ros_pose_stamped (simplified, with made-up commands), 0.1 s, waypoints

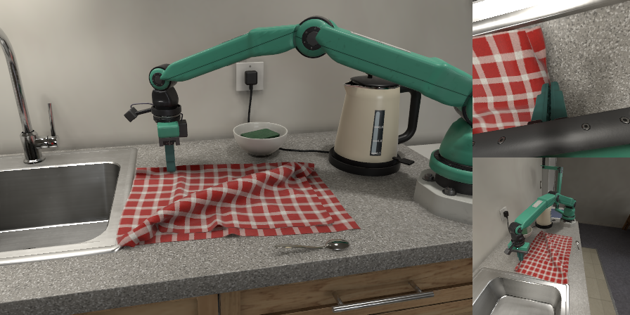R 611 222 20, 0 0 -100, 72 -70 0, 2. Camera -6 842 400, 52 -76 -38, -83 -56 -1
pose: {position: {x: 0.6115, y: 0.2225, z: 0.0202}, orientation: {x: 0.921, y: 0.390, z: 0.000, w: 0.000}}
gripper: {position: 0.0022}

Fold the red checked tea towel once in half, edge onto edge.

pose: {position: {x: 0.6115, y: 0.2225, z: 0.0223}, orientation: {x: 0.921, y: 0.390, z: 0.001, w: 0.000}}
gripper: {position: 0.0282}
